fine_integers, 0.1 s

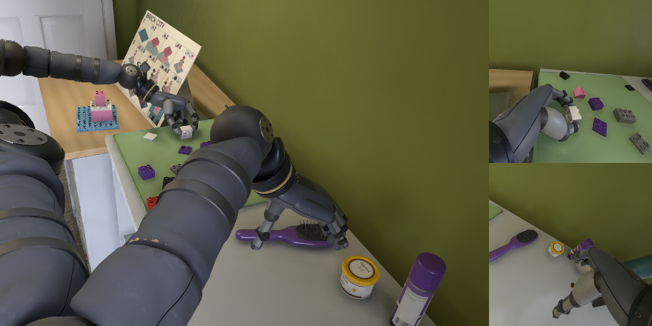R 370 -449 1051, 0 0 -100, 88 -48 0, 96, tips 15 -12 123, 21 106 124, 4 106 125, -13 107 122, -28 104 102. L 622 141 880, -19 -73 -65, -97 25 0, 25, tips 15 -28 124, 23 -68 125, 8 -68 125, -10 -43 56, -22 -41 51. Base. Camera -37 -701 1492, 62 56 -56, 71 -70 9
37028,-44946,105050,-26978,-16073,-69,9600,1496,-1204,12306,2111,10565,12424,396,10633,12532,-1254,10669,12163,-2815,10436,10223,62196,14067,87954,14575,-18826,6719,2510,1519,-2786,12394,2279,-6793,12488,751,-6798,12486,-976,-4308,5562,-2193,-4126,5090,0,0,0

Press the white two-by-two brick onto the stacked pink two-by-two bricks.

36998,-44970,105053,-26978,-16072,-75,9600,1492,-1200,12307,2112,10562,12425,393,10631,12533,-1256,10666,12164,-2816,10434,10224,62208,14061,87640,14583,-18825,6722,1042,1819,-5786,11194,2179,-5293,11988,551,-5199,11886,-987,-4332,5546,-2158,-4127,5089,-3,1,0
